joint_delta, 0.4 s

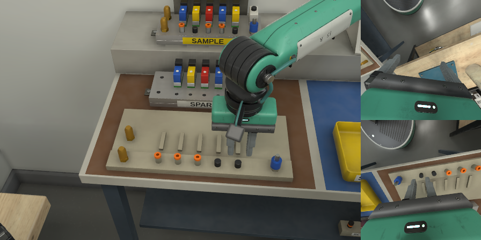R joints 84 44 -95 121 -98 84 -48, 475 -161 58, 0 0 -100, 82 58 0, 25. L joints 71 58 -51 117 -89 115 -124, 497 315 220, 0 0 -100, 0 100 0, 110. Torso joints 672. Base. Camera 226 255 636, 49 -50 -72, -75 -66 -5

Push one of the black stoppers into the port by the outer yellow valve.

R491499496494490493496500
